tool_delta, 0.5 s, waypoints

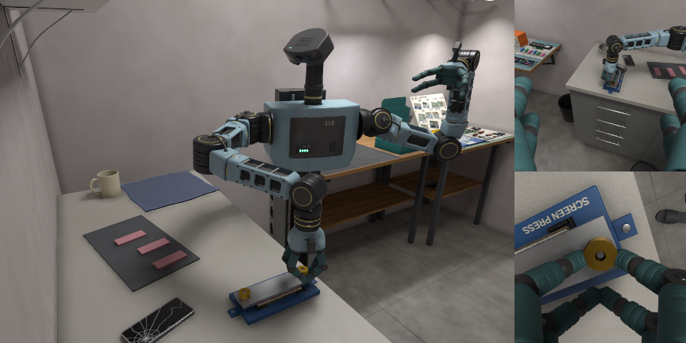R 113 520 675, 1 100 -1, 99 0 10, 19, tips 18 -17 130, 19 18 131, -19 5 126, -19 -6 126. L 529 111 999, -68 30 -67, -71 -4 70, 112, tips 19 66 131, 19 -66 131, -19 -66 131, -19 66 131. Base. Camera 1440, 0 35 94, 100 1 0

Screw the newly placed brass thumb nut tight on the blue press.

R505489500501500563485t501519492i499468483m500484489r500517490 L500501499500500500500 B500500500
